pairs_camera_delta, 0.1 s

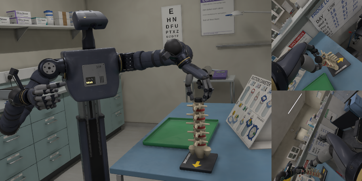R -266 -8 971, 97 -24 -3, 4 26 -97, 96, tips 15 -12 123, 21 106 124, 4 106 125, -13 107 122, -28 104 102. L 242 27 1081, 7 98 17, -83 -4 56, 35, tips 15 -22 124, 23 -71 126, 7 -71 125, -10 -40 66, -22 -39 60. Camera 492, -7 -98 -17

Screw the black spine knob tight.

R: position x=+1 y=-1 z=+1 rotation rx=-0.1 ry=+0.0 rz=+0.0 | L: position x=+1 y=+0 z=+1 rotation rx=+0.2 ry=+0.0 rz=-0.1 grip=+1 thumb thumb_x=+0 thumb_y=+0 thumb_z=+0 index index_x=+0 index_y=+0 index_z=+0 ring ring_x=+0 ring_y=+0 ring_z=+0 little little_x=+0 little_y=+0 little_z=-1
